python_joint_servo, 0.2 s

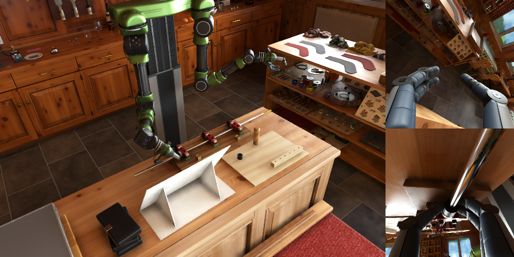R joints 29 1 103 50 -91 156, 446 -260 918, -18 57 -80, -96 -27 2, 21, tips 0 -19 146, 12 18 147, -12 21 147. L joints 51 -10 136 1 -38 149, 355 623 1143, 23 78 -58, 72 27 64, 40, tips 0 29 146, 12 -28 146, -12 -28 146. Torso joints 690. Base. Camera 1543 -829 1967, -69 43 -58, 57 82 -6
right.servo_j([0.504, 0.011, 1.792, 0.872, -1.588, 2.730])
right.gripper.move(0.021)
right.move_thumb(0.000, -0.019, 0.146)
right.move_index(0.012, 0.018, 0.147)
right.move_middle(-0.012, 0.021, 0.147)
left.servo_j([0.886, -0.175, 2.380, 0.015, -0.668, 2.609])
left.gripper.move(0.040)
left.move_thumb(0.000, 0.029, 0.146)
left.move_index(0.012, -0.028, 0.146)
left.move_middle(-0.012, -0.028, 0.146)
torso.move(0.690)
base.move(0.000, 0.000, 0.000)

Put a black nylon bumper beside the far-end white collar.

right.servo_j([0.500, 0.009, 1.795, 0.871, -1.586, 2.733])
right.gripper.move(0.018)
right.move_thumb(0.000, -0.017, 0.145)
right.move_index(0.012, 0.016, 0.146)
right.move_middle(-0.012, 0.018, 0.147)
left.gripper.move(0.039)
left.move_thumb(0.000, 0.029, 0.145)
left.move_middle(-0.012, -0.027, 0.147)
